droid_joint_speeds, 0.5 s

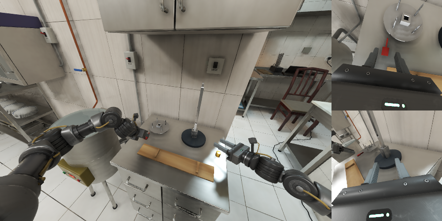R joints 42 50 -57 108 -12 -8 -113, 613 -163 956, 66 73 -20, 73 -68 -9, 46. L joints 63 46 -60 109 -72 -42 -56, 620 279 914, 63 -10 -77, -15 -99 0, 46. Torso joints 713. Base. Camera 137 20 1430, 82 20 -54, 23 -97 0

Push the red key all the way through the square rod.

[-0.11, 0.09, -0.07, 0.33, -0.05, -0.80, 0.04, 0.56, 0.00, 0.00, 0.00, 0.00, 0.00, 0.00, 0.00, 0.58, 0.000, 0.000, 0.000, 0.000]
